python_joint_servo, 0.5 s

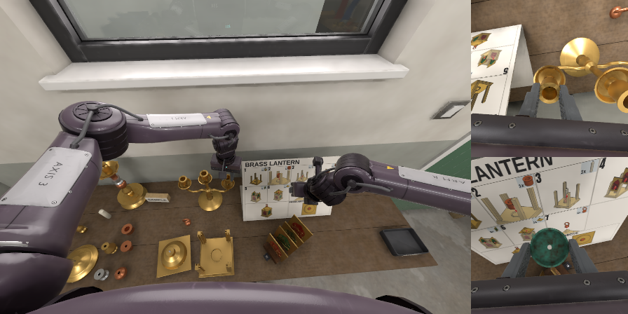R joints 83 66 -106 125 -56 -38 -38, 451 -236 1035, 46 -2 -89, -4 -100 0, 57. L joints 90 12 -111 75 -69 5 146, 522 43 1009, 0 0 -100, 14 99 0, 28. Torso joints 899. Base. Camera 134 0 1605, 64 2 -77, 2 -100 0
right.servo_j([1.445, 1.146, -1.845, 2.182, -0.978, -0.669, -0.665])
right.gripper.move(0.057)
left.servo_j([1.567, 0.213, -1.933, 1.312, -1.213, 0.085, 2.541])
left.gripper.move(0.028)
torso.move(0.899)
base.move(0.000, 0.000, 0.000)

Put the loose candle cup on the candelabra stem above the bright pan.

right.servo_j([1.445, 1.146, -1.845, 2.183, -0.978, -0.670, -0.665])
right.gripper.move(0.044)
left.servo_j([1.555, 0.206, -1.943, 1.299, -1.201, 0.082, 2.513])
left.gripper.move(0.000)
